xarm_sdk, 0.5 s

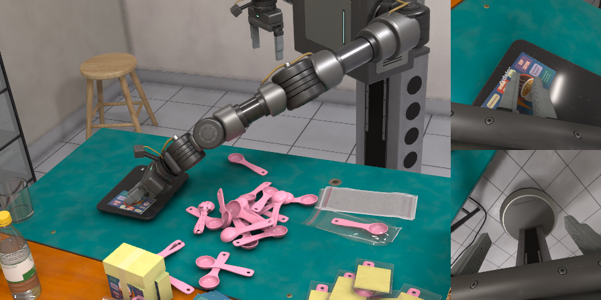R 313 -45 242, 0 0 -100, 0 -100 0, 110. L 839 100 34, 59 -50 -64, -64 -77 0, 19. Camera 1261 1470 962, -39 -77 -50, -86 50 -9
right.set_servo_cartesian([313.5, -45.2, 242.4, -180.0, 0.0, 0.0])
right.set_gripper_position(850)
left.set_servo_cartesian([838.6, 100.2, 34.4, 179.8, -50.3, -39.8])
left.set_gripper_position(148)

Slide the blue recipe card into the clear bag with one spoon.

right.set_servo_cartesian([313.4, -45.2, 242.5, -180.0, 0.0, 0.0])
left.set_servo_cartesian([826.5, 97.3, 32.3, 179.8, -49.8, -35.8])
